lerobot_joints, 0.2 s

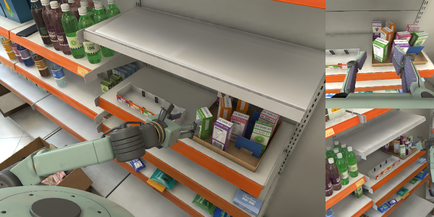R joints -77 110 30 134 81 68 -53, 585 -110 904, 80 -43 -41, -48 -88 0, 64. Torso joints 281. Base. Camera 70 -172 1417, 72 19 -67, 22 -97 -4
{"j1.pos": -76.5, "j2.pos": 109.8, "j3.pos": 29.9, "j4.pos": 134.0, "j5.pos": 81.3, "j6.pos": 68.1, "j7.pos": -53.3, "grip.pos": 53, "t1.pos": 280.9, "forward.pos": 0.0, "left.pos": 0.0, "turn_left.pos": 0.0}

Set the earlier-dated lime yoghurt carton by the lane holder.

{"j1.pos": -74.0, "j2.pos": 103.2, "j3.pos": 32.7, "j4.pos": 133.3, "j5.pos": 81.2, "j6.pos": 64.8, "j7.pos": -43.7, "grip.pos": 51, "t1.pos": 280.9, "forward.pos": -0.1, "left.pos": 0.0, "turn_left.pos": 0.0}
